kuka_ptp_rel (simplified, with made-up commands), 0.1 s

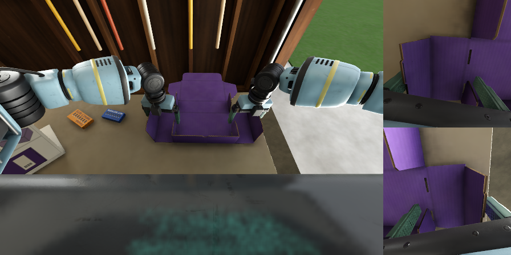R joints 100 41 -105 92 90 -69 43, 500 -218 901, -1 9 -100, 13 -99 -9, 110. L joints 97 26 -100 87 85 -73 50, 505 115 899, 0 -6 -100, -19 -98 6, 110. Torso joints 488. Base. Head 0 56. Camera 123 0 1399, 56 0 -83, 0 -100 0

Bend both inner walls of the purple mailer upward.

R: PTP_REL {A1 0.03, A2 0.54, A3 0.06, A4 0.16, A5 0.03, A6 -0.07, A7 -0.39}
L: PTP_REL {A1 -0.05, A2 -0.41, A3 0.05, A4 -0.08, A5 -0.09, A6 -0.06, A7 0.34}
